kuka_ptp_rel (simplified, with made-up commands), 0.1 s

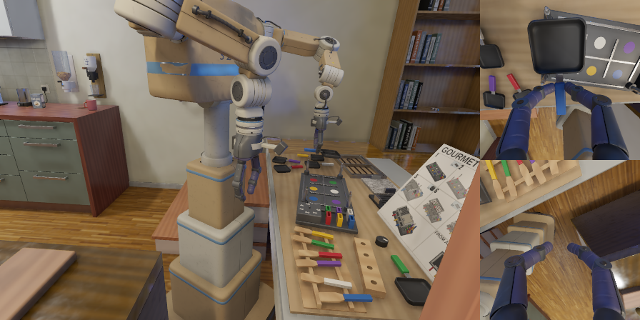R joints 87 44 -110 112 -70 -10 -117, 330 -295 228, 0 0 -100, 7 -100 0, 23, tips 0 -20 146, 0 20 146. L joints 83 44 -118 110 -60 -17 -88, 314 304 175, 2 1 -100, 48 -88 0, 11, tips 0 14 145, 0 -14 146. Torso joints 750. Base. Camera 611 -760 515, -51 78 -35, 83 55 3

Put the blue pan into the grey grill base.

L: PTP_REL {A1 -0.48, A2 -4.54, A3 1.01, A4 -0.83, A5 -1.44, A6 -0.01, A7 3.02}
L: GRIP(0.0)
